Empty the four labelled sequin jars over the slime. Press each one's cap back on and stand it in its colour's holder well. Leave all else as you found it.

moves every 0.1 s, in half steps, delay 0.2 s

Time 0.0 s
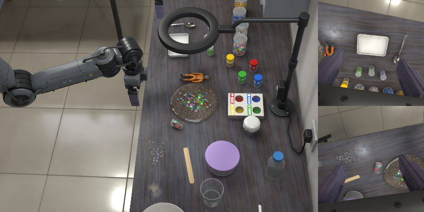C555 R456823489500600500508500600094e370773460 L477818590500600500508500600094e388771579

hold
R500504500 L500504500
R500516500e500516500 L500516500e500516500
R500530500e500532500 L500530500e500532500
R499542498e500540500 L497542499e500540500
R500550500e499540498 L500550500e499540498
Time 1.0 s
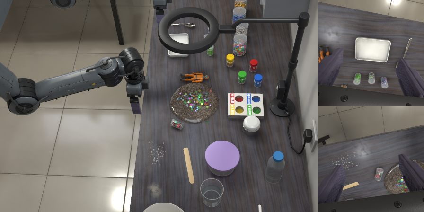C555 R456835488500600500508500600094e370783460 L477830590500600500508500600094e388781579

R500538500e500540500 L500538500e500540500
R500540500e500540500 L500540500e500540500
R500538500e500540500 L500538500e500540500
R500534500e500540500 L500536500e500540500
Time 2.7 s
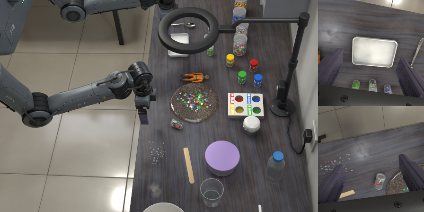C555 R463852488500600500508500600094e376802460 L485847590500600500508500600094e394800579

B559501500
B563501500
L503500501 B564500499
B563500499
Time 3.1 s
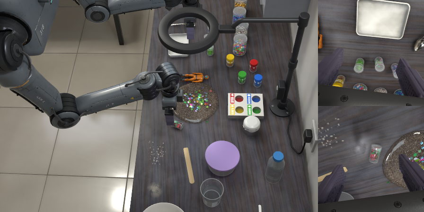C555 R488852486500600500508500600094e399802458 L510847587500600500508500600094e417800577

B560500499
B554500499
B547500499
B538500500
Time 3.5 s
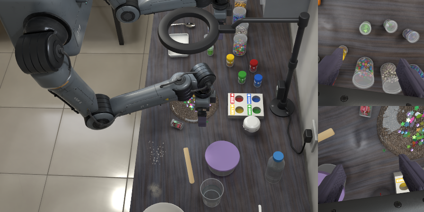C555 R516851483500600500508500600094e427802455 L539846584500600500509500600094e445800574

B528501500
B517501500
hold
hold
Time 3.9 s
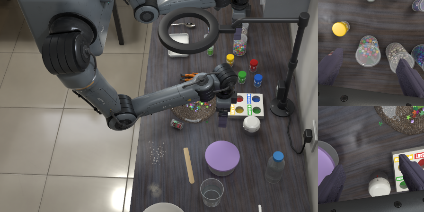C555 R532851482500600500509500600094e445802454 L554846583500600500509500600094e463800573

hold
hold
hold
hold
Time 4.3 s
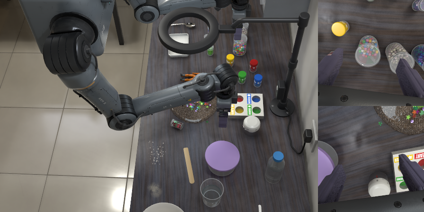C555 R531852482500600500509500600094e446802454 L554847583500600500509500600094e465800573

hold
R495498498499496494466 L498500496501520497461
R487496498500490487500 L498500492502544492500
R477496494500486482500 L493502488504560491500
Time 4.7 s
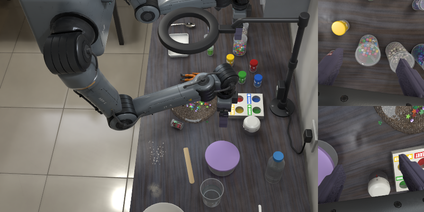C555 R532851482501600500508500600094e446802454 L554847583500600500511500599094e465800573

R470492495499482478500 L492504486506572490500
R470490495501480472500 L495502487507578487500
R468488495503478467500 L496500484509580486500
R464488496503476467500 L493502483511580487500
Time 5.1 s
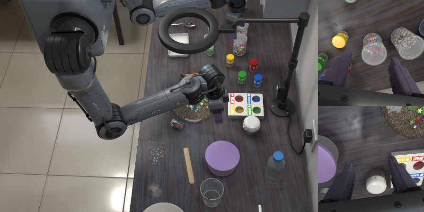C555 R527850481516599500496500600060e437804447 L553847581508600502557494582058e460802571

R462488497505476468500 L493502483511578487500
R465486498508476468500 L496500484511578487500
R463486499508474468500 L496500484513578486500
R462486500511474469500 L496500484515578485500
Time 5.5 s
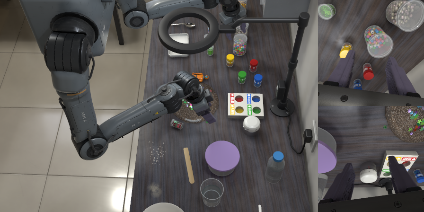C555 R520847480537593507481501598060e423804429 L552847577518598502590483540055e453803570

R461486498512476471500 L496500484517578484500
R462486500514476470500 L494502485517576484500
R462484502515476469500 L494500485519576485500
R460482501515476469500 L495500482521576484500
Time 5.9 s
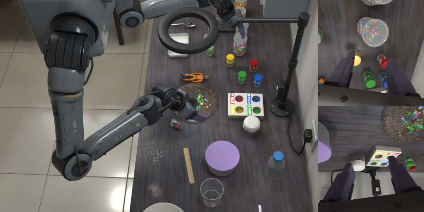C555 R510844480557579525460500592060e413796408 L551847573531595498591470472055e448804571

R460482501516476471500 L495500482520574483500e483496552
R460484501519476472500 L493500483520574483500e481492562
R457482500520476474500 L495500482522574482500e484486576
R457482500521476475500 L495500482523574479500e486480584
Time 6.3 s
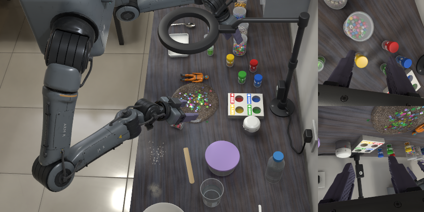C555 R502840480565563542445500584060e404785394 L550847570539592493561469427055e444804581

R458482502521476475500 L495500482525574478500e487476582
R462484502520480478500 L492500481526572477500e488472576
R467486502520482483500 L494500480524568476500e491470568
R473490501516486487500 L494500485518556479500e494476553
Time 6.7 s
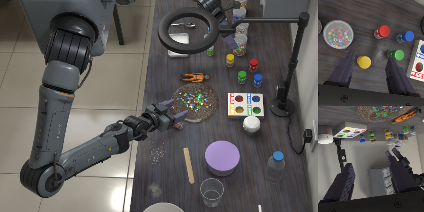C555 R491836480565539565429501571060e400776385 L548847565548587484498483401055e441800598

R482492500510490490500 L497498490516542483500e496482536
R491496500 L499498494509522491500
R497498499502498499500
L500500500500500500500
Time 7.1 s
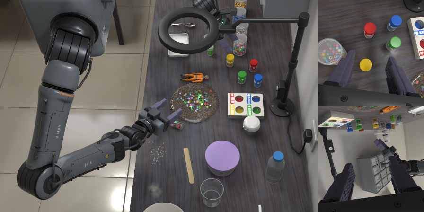C555 R486834480562526574423500564060e400772383 L547847562552582477460500408055e440794610

hold
L499506503
L500526504
L498550505
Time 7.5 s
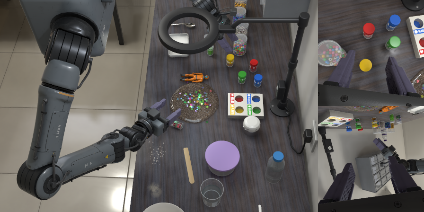C555 R486834480561526575423500564060e400772382 L547847562552582477459500409055e440794611

L496568505
L496572505e493506488
L497564504e498508483
L498550501e501506486
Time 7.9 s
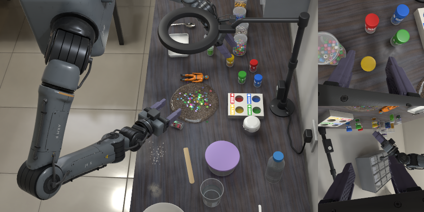C555 R486834480561526574423500564060e400772382 L547859563552582477459500409055e439794610

L501526502e502504495
Le502502499
L500500500
L500500500500500500460
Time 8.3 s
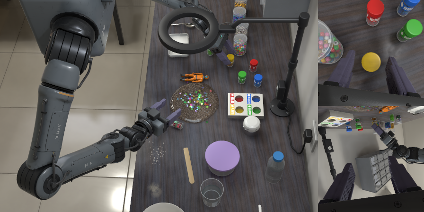C555 R486834480561526574423500564060e400772382 L547868563552582477459500409055e439796608

L499502498500500500460
L500500500500500500460
hold
L500500500500500500460
L500500500
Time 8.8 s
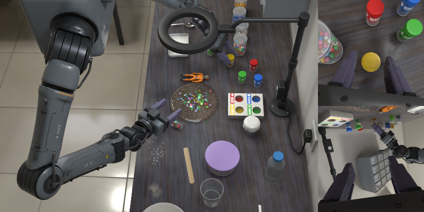C555 R486834480561526574423500564060e400772382 L547868563552582477459500409041e439796608

hold
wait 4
R512506518499500498500 L500476500
R527514538498500496500 L499448498
R541522555496500493500 L495426496500502500500e491494514
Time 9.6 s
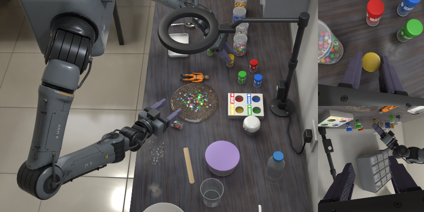C555 R486834480561526574423500564060e400772382 L547868563552582477459500409031e439796608

R551526566495500491500 L489418483499502498500e487494509
R553526569496500493500 L472434456497504495500e472498503
R553526569494500494500 L455458433495506491500e458502497
R551528570494500492500 L445472423494506489500e452504494
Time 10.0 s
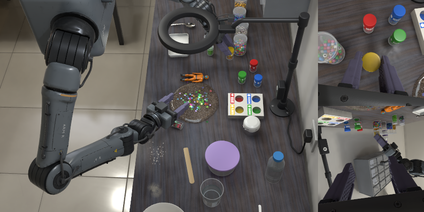C555 R494838492563525574423505564060e404784393 L545853561553582476458500409031e437794611

R551528570495500491500 L443476419493506488500e451502492
R554528571496500493500 L444478421493506488500e453502489
R553524569494500494500 L447478422494506489500e456502485
R547516563495500496500 L451482429495504491500e469500489
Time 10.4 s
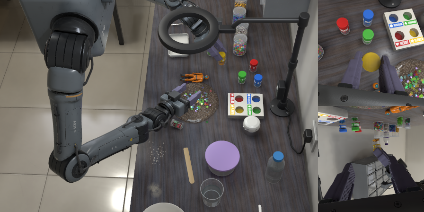C555 R506845508564523573424513563060e413796408 L534845545558576471454500411031e427795609

R543508556 L455490436496504493500e493496504
R538504546 L461496448e509494513
R529500537 L473498462e516496509
R515500519 L484500479e509498504
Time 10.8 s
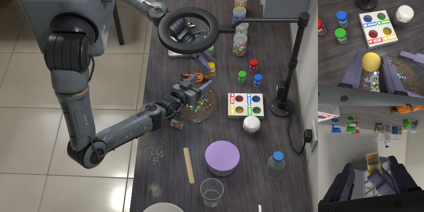C555 R517848522565522573424517563060e423802422 L523841529561571466451500413031e421794608

R505500504 Le503500501
hold
R499500498500500500460
R500500500499500498460
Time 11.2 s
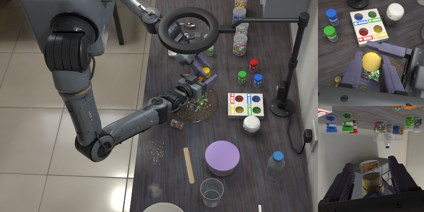C555 R521848527565523573424517563060e426803427 L519841524562571465451500413031e423794609

R500500500500500500460 L500500500
hold
R500498500500500500460
R500500500500500500463
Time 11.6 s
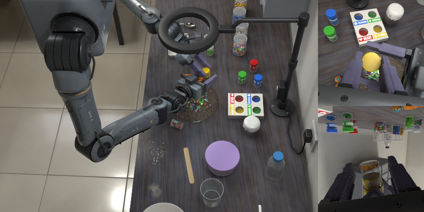C555 R521849527565523573424517563052e426803427 L519841524561571465451500413031e423794609

R500500500500500500500
hold
hold
hold
hold
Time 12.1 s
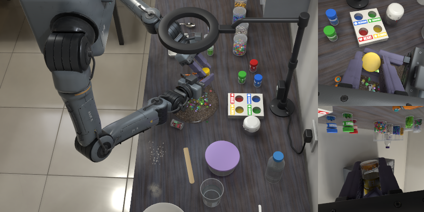C555 R521848527565523572424517563028e426803427 L519841524561571465451500413031e423794609

hold
L498490501e507496510
R500502500 L496480502e514492518
R501508497 L496472502e519488524
R502506499 L495468503e514488522
R503504501 L496472502
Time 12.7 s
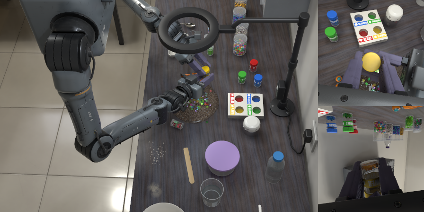C555 R521849527565523572424517563028e426803427 L518839524562571466451500413031e425793611

R500504500498500496500 L496474502
R502504499484496483500 L501478506
R506504499469490467500 L507484512
R511504499455484449500 L509486513
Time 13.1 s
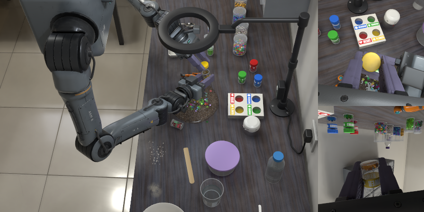C555 R521850527565523572424521562028e427803427 L517832525561571465451500413031e427791614

R513504500445480439500 L508488511
R515508499440478434500 L504494507
R520512499439480433500 L502498504
R523516497438480431500
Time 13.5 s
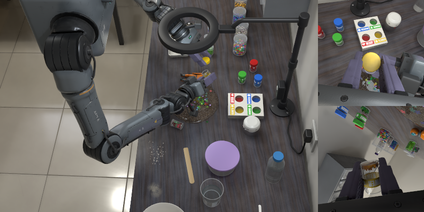C555 R524851527565523573436568536028e433802424 L519829528562571465451500413031e428790617

R524518499439478433500
R525520496439478433500
R521518493440480434500
R509514491447482442500
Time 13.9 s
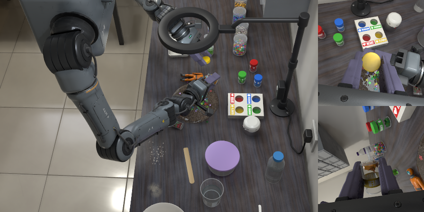C555 R529854526565523573480597487028e444800423 L519829528562571465451500413031e428790617

R497508486456484451500
R488506482460486455500e519488481
R483504482461488457500
R484502479463488456500
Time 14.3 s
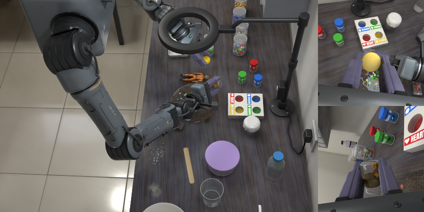C555 R531857524565523573520587454028e452797421 L519829528562571465451500413031e428790617

R483502480464486458500
R483502480462486459500
R485502481463488461500
R487502484471490466500
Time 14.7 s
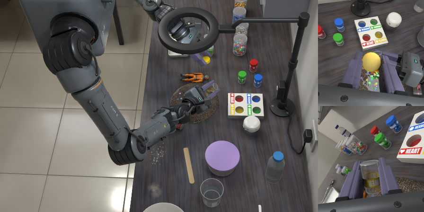C555 R527858519565523573554554435028e454794417 L519829528561571465451500413031e428790617

R490502490480492475500
R495500496489496488500
R500500500500500500500
R500496504516506517500
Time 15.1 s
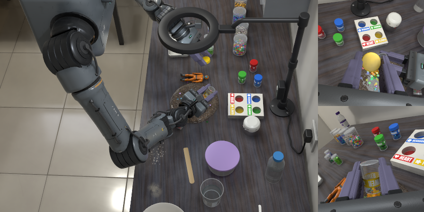C555 R524858515565523572568526431028e456792414 L519829528561571465451500413031e428790617

R498494508532510535500
R495494512547516554500
R496492514558520567500
R497490515563522571500
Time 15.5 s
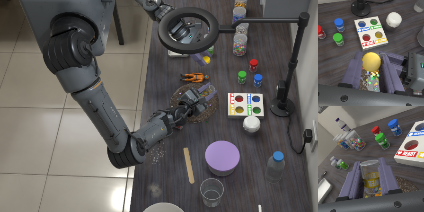C555 R524857517565522573557549434028e454793414 L519829528561571465451500413031e428790617

R497488515564522570500
R496486514564522570500
R496484514563522571500e472510508
R497482515563522571500 L498504496498500496500
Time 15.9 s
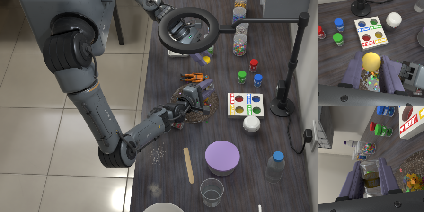C555 R523855520565522573507593465028e447796415 L519829528561571465451500413031e428790617

R497480515563522571500 L497510495494500492500
R494482514564522573500 L494514494492500489500
R496484514565522572500 L492516493492500484500
R498490513564522570500 L493518490491498482500
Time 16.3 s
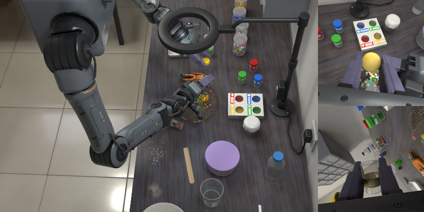C555 R522851523565523572453587514028e440799417 L519831527564567463451499413031e427789617

R497494511561522567500 L493518490491498482500
R498496510551518557500 L494514494492500486500
R499496507538512541500 L495508496495500491500
R502498504520506521500 L499504498497500495500
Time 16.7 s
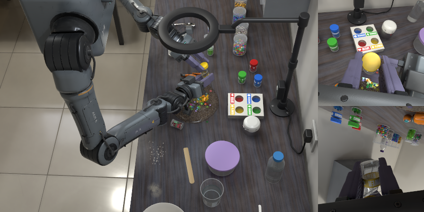C555 R521849526565523572427543553028e431802422 L517834525571557460451500413031e421790616

R500500500506502506500
L500500500
R500500500500500500500
hold
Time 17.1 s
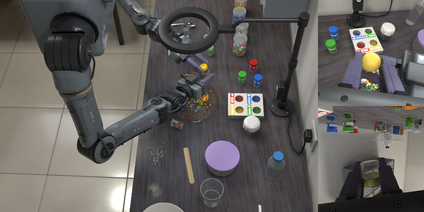C555 R521848527565523572424517563028e429803425 L517835525574553458451500413031e419789615

L500502500
L501510502
L503518501
L504518500
L504512498
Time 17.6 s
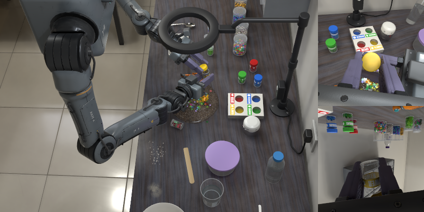C555 R521849527565523573424517563028e429803425 L517837525574553458451500413031e419789615

L505508497
L507504496503500501500
L507502496504500503500
L507500496504500507500
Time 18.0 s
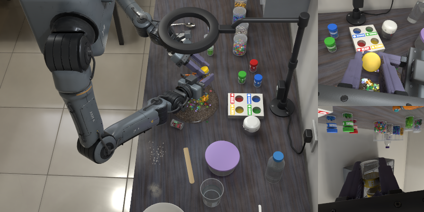C555 R521849527565523573424517563028e429803425 L518840524574553458451500413031e420790614

L505502497508500514500
L504502498511500521500
L502504499511500521500
L500506500509500518500e528506497
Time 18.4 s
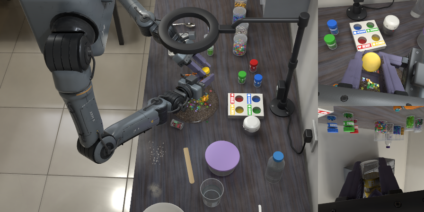C555 R522848527565523572424517563028e428803425 L519840524570559461451501413031e423792613

L500506500506500511500
hold
hold
hold
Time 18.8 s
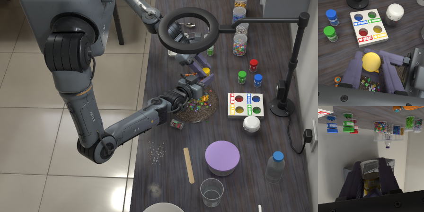C555 R521849527565523572424517563028e428803425 L519841524562571466451500413031e428793612

R498492501 L500510500
R498488501 L502520499
R497482504 L503526501
R497478506 L503526501
R498480508 L502518504
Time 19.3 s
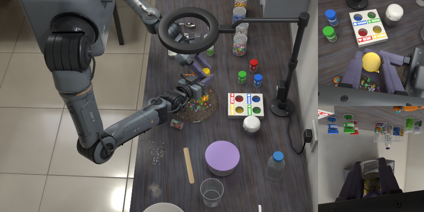C555 R521849526565524572424517563028e428803424 L519842524562570465451500413031e427793612

R498484508 L500508504
R501488506 L500498504
R502496504 L499492503
L498492501
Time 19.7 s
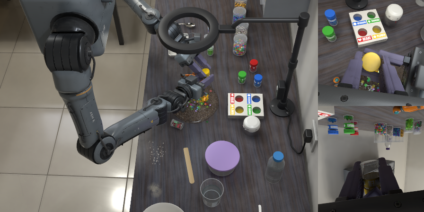C555 R521849526565524572424517563028e428803425 L518842524562570465451500413031e427793613

hold
hold
hold
R501506497498502501531
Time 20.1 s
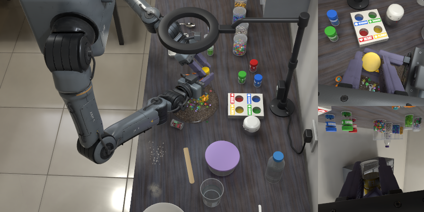C555 R521848527565522573424517563028e428803425 L518841524562571466451501413031e428792613

hold
hold
hold
hold
hold
